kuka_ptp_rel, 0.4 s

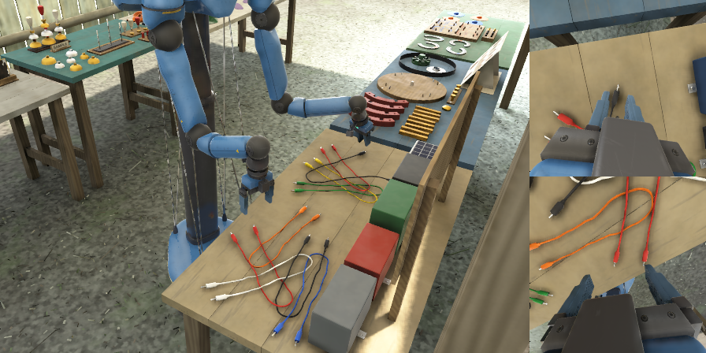R joints -6 20 94 0 -114 6, 543 -171 132, 0 0 -100, 0 -100 0, 94. L joints 36 8 97 -19 -90 52, 408 541 74, 0 41 -91, 100 1 0, 30. Torso joints 773. Base. Camera 1479 -924 1079, -63 53 -57, 62 78 4

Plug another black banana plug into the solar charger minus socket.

R: PTP_REL {A1 0.02, A2 0.04, A3 -0.08, A4 0.01, A5 0.03, A6 -0.01}
L: PTP_REL {A1 0.09, A2 -0.41, A3 -1.19, A4 0.28, A5 1.82, A6 -0.18}
